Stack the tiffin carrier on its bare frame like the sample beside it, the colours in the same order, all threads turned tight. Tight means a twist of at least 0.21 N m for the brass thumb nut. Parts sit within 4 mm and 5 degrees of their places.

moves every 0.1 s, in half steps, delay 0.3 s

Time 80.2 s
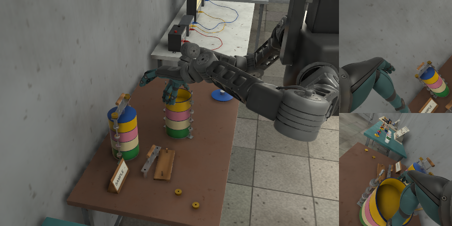C536 R512730602498600503441502419096t515469612i521624612m504625614r488625609e605714643 L494665508459591510579541454096t515512623i521394624m504394625r487393622e577621413

R500406500
R501398504
R507410516502506502500
R517436531502512502500e494486513
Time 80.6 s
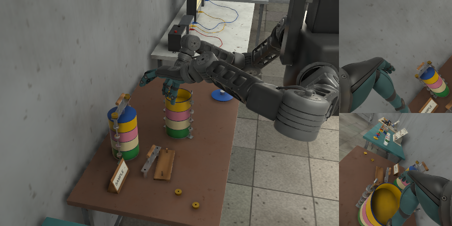C536 R512716602498600503441502419096t515469612i521624612m504625614r488625609e600710645 L494665508459591510579541454096t515512623i521394624m504394625r487393622e577621413

R530470552501522504500
R536500571503530507500
R547524591505538507500
R551538602507544509500e617520516
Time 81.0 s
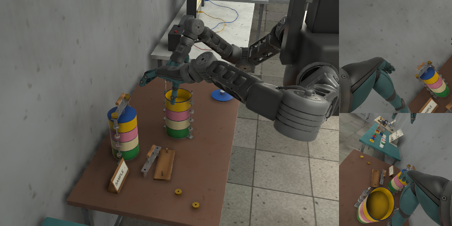C536 R515702609496600504434501425096t515469612i521624612m504625613r488625609e599707648 L494665508459591510579541454096t515512623i521394624m504394625r487393622e577621413

R554544609506546511500e624524499
R556544609506546511500e621526482
R556544611504548511500
R555544613504548511500
